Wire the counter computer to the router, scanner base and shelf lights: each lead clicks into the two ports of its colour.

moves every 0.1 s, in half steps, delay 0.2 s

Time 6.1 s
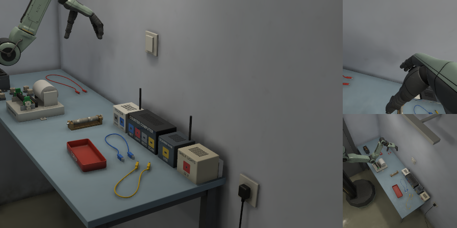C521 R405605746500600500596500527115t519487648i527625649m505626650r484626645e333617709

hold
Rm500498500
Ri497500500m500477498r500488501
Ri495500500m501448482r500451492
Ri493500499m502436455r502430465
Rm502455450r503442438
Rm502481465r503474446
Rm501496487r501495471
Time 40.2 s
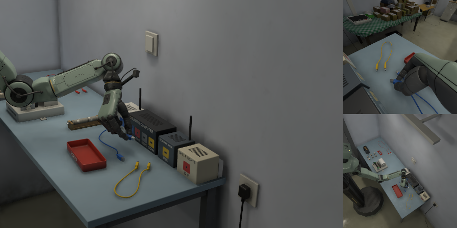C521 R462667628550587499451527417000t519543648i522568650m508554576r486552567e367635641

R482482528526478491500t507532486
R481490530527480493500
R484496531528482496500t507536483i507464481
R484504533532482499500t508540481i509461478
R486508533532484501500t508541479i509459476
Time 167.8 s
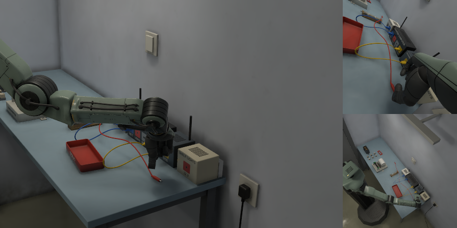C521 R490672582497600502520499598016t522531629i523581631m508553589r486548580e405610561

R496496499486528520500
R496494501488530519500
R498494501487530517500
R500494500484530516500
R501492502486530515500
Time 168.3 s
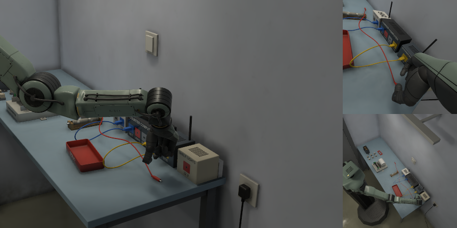C521 R488670581476597493544517588016t522531629i523581631m508553589r486548580e407608564

R503490503486530514500
R503492501486530514500
R500494500487532511500
R500494500486532509500
R498496501486532509500
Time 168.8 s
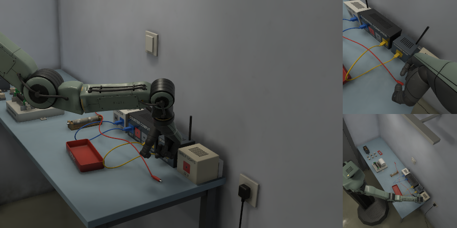C521 R487668582459591490563536569016t522531629i523581631m508553589r486548580e409607567

R496498501486534507500
R494502500485534505500
R494502500485532505500
R494500500487532505500
R494500500486534503500
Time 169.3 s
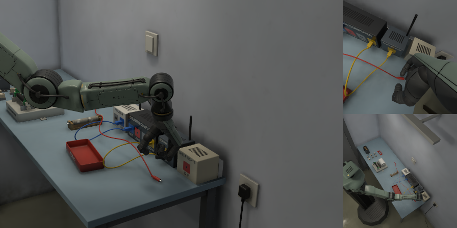C521 R486667582449586493578549539016t522531629i523581631m508553589r486548580e408608570

R494500500485534501500
R496500499487534500500
R497500497487534498500
R497498497487534498500
R497498497488534496500
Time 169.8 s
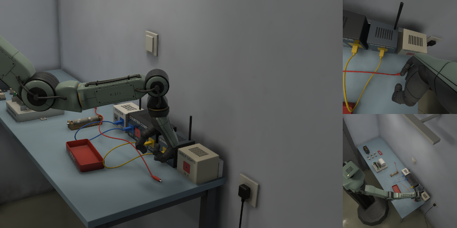C521 R485667582446584500584554505016t522531629i523581631m508553589r486548580e405611573

R497498497488534496500
R496500499490534495500
R497500499489534493500
R496504499488534491500
R492508501488534489500
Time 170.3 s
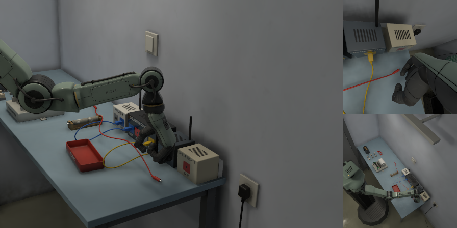C521 R484667582451587508582549471016t522531629i523581631m508553589r486548580e401615576

R492510501488532489500
R492510501490532489500
R492510503491532486500
R492508501491532486500
R491506499490532484500
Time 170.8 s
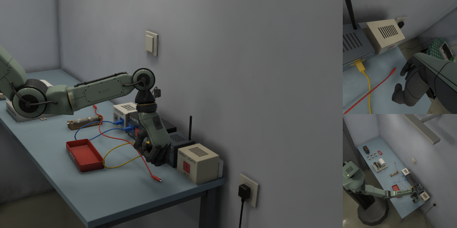C521 R483669582464592513572536440016t522531629i523581631m508553589r486548580e395619579

R493504498490532484500
R492504496491530482500
R492502496491530482500
R490504497493530481500
R491506499493530479500
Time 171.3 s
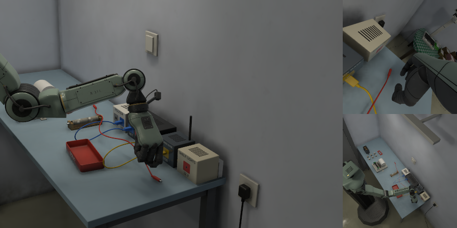C521 R482671581483598513554520418016t522531629i523581631m508553589r486548580e388624581

R491510499493530479500
R491512499495528479500
R492514501494526477500
R492516501494526477500
R492514501496524478500
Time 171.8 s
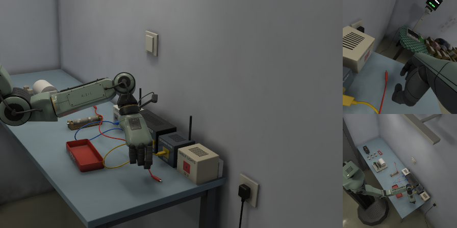C521 R480673581507599509531506405016t522531629i523581631m508553589r486548580e381628583

R492510501497520480500
R492508501496516482500
R494506500497514486500
R496506499499510490500
R497504499499506492500
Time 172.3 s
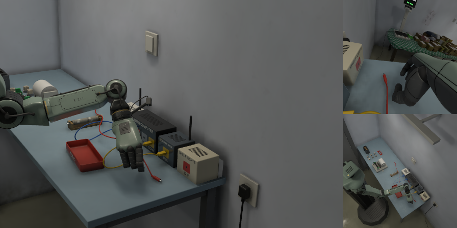C521 R479676581528596501510498401016t522531629i523581631m508553589r486548580e374631584

hold
R500500500499502498500
hold
hold
R501500502i500499500
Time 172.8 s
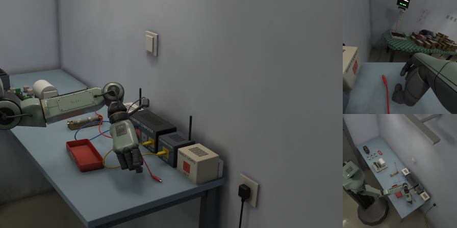C521 R479677580534594498504496400016t522531629i523581631m508553589r486548580e373632584

R510504503502506499500
R520508503502514499500t501505498i501495498m500500499r500500499
R527510503502522499500t500501500i500499500m500500501r501500500
R529510505503528497500t500503499i500497499m499500500r500500499
R529508505501530496500t500507498i501493498m500500497r500500497
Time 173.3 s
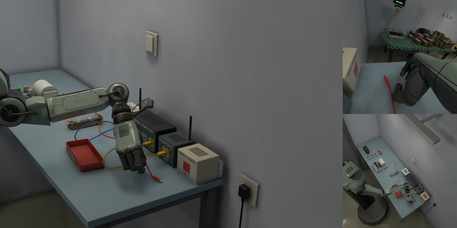C521 R482678581534594496496497400013t523534628i523578630m508553589r487548579e376630586

R529504503499530496500t500499500i500499500m500500501r499500500
R524498502499532496500t500498501i500503501m500500501
R519496500499530496500i499505502m500500502r500500502
R513510500497522497500
R508526499497514497500
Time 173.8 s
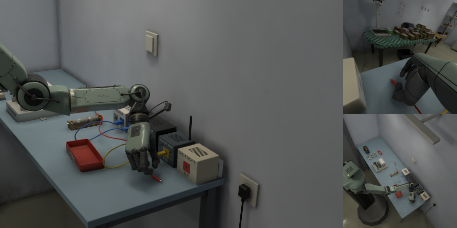C521 R489679581536592485467498406011t522535628i524577630m508552589r486548579e393619592

R502530499
R500528500
R498520501
R500512500
hold
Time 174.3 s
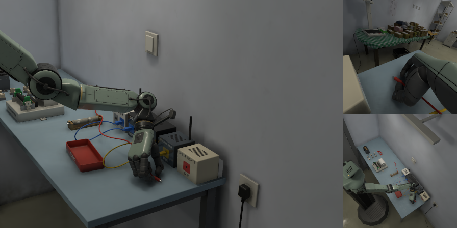C521 R491686581536591481459497409012t522534629i523579631m508552589r487548579e402610595

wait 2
Rt500502500i500498500
Rt500505500i501495500
Ri501495500
Ri501495500
Ri501495500
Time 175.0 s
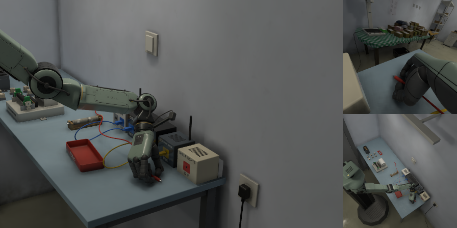C521 R491687581536591481459497409009t523536629i523577631m508552589r487548579e402610595

Ri500495500
Rt500501500i500495500
Rt500503500i500495500
Rt500504500i501495500
R500502500t500500499i500499499
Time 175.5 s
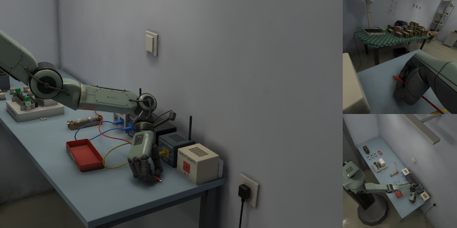C521 R491687581536591481459497409002t522539629i524569631m508552589r487548579e402610595

Rt500502498i500497497m500500499r500500499
Rt501505497i501495496m500500496r500500496
Rt501507497i501494497
Rm500500496r500500496
Rt500507498i501494497m500500496r500500497
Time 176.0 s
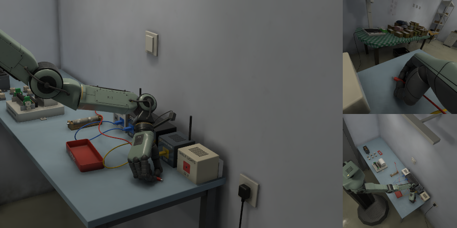C521 R491688581536591481459497409000t522541628i525566630m508552588r487548578e403610595

R499502498i501493497m500500496r500500497
Rt501507498m500500496r500501497
Rm500500496r500501497
R500502500
Rm500500497r500501497
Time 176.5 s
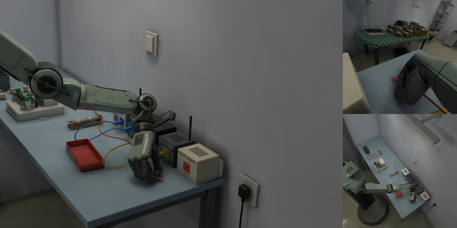C521 R491687581536591481459497409000t522542628i525566630m508553581r487549572e403610595

hold
Rt501507497i502492496m500501498r500501498
hold
R500500500t501510496i502490495r500501500
R502496499t502519490i503482488m500500501r500500501
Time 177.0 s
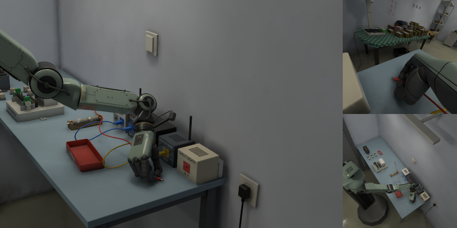C521 R491687581536591481459497409000t522542628i525566631m508553577r486550568e403610595

R502492499t504527483i505475481r500500501
R502482499t504526484m500501500r500501500
R499476498t504523487i505478484m500501498r500501498
R499470498t503519489i504481487m500501497r500501497
R500470500t502515492i503484490m500501497r500501497
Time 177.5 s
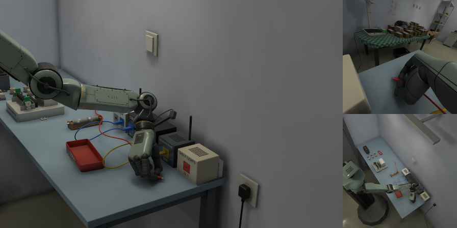C521 R491685581536591481459497409000t522543628i525566631m508554577r486551569e402610595

R498474501t502514493i503486491m500500499r500501499
R498480501
R498490501
Rm500499501r500499501
R499500498
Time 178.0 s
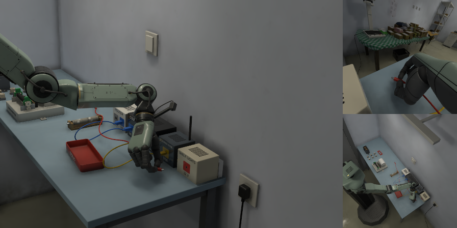C521 R491678581536591481459497409000t522543629i525565631m508555574r486553566e399613594

hold
hold
hold
hold
R504502499503496501500
R508504499506490504500
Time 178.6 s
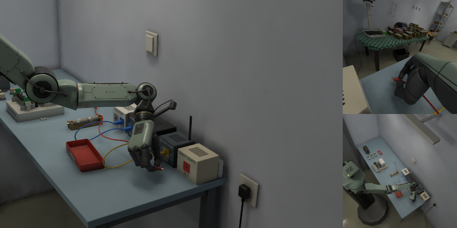C521 R491678581536591481459497409000t522543629i525565631m508554575r486552567e399613594

R510504499508484504500
R512504498510480503500
R513504495510474505500t503515492i503484490m500500501
R515502495510468505500t503514493i503486491
R515500495510468503500t503515492i503484490
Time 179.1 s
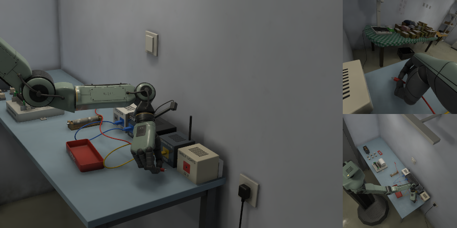C521 R493679581534594492472502404000t522543629i525565631m508554575r486552567e397615591

R513494495509468501500t502514493i503486491
R513490495508466499500
R511488494506466498500
R513490495504466501500
R518496498505466502500
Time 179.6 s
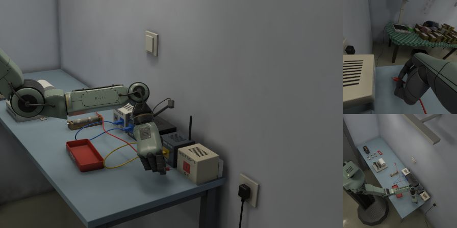C521 R497678580532594510503510401000t522543629i525565632m508554576r486552567e391622585

R523504498507466502500
R525510500510468503500t503515492i503484490
R525506498510470503500
R523504498507472502500t503518490i504482488
R520502497506478500500t504521488i505480486
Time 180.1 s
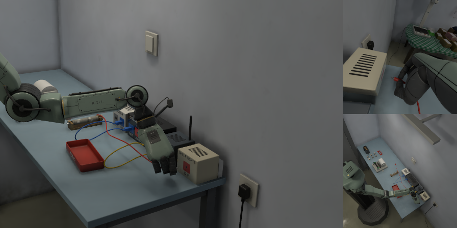C521 R503678581523594525534517408000t522543629i525565632m508554576r486552567e390623580

R518500498506482498500t504523486i505477483
R512498498504486499500t505526484i506475481
R506498498502490499500t504523486i505478484m500501499
Rt503519489i504482487m500501498r500501498
R502500499t502515492i503485490r500501499
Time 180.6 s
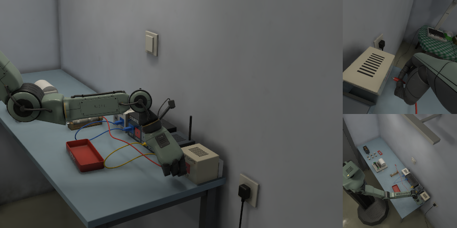C521 R507678581517593534551521416000t522543629i525565631m508554576r486552567e392622577

Rt502514493i503486491
R500500500m500500501r500500501
hold
hold
R503500501502498499500
R508500504501496497500
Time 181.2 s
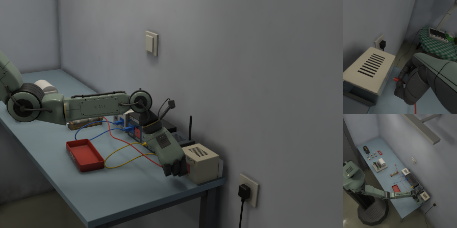C521 R507678580517593534552521417000t522543629i525565631m508555575r486552566e392622576

R508500504501496497500
R506500504
R503500503
R503500503
R505500502
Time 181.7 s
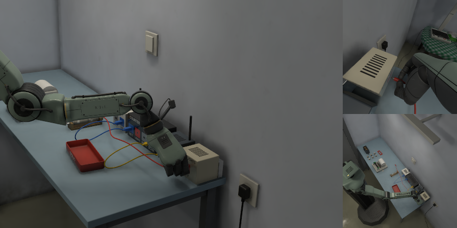C521 R509679581517592535554521418000t522543629i525565631m508555575r486552567e393621576

R506498504
R506498504
R506500504t503515492i504485490m500499501r500499501
Rt503518490i504482488
R503498503t504521488i505480486
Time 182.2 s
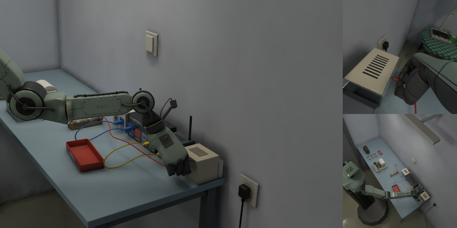C521 R510679582517592535554521418000t522543629i525565632m508555575r486552567e394620577

Rt504524486i505477483
Rt505526484i506475481
Rt505528481i506473478
R506498506500504500500
R508498510498508501500
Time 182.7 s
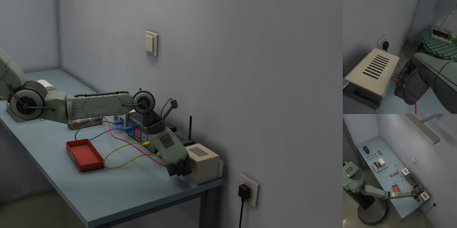C521 R510679582517592535554521418000t522543629i525565632m508554576r486551567e395620577

R510496511499510503500i506473478
R510496511499512503500
R513496512
R515496512
R515496512
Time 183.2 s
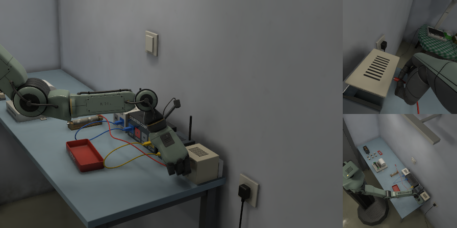C521 R511679583518593533547521414000t521544628i525565632m508554576r486551567e397618579

hold
hold
hold
hold
R503498503t505521488i505478485
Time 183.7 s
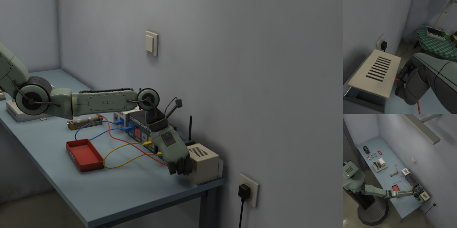C521 R512679584518593532546521414000t520544628i525566632m508554576r486552567e398617579

R501500502t502508497i502492496
R500500500500500500500t500499500i501500500
R498500501i500501500
hold
Rt500499500i499501500
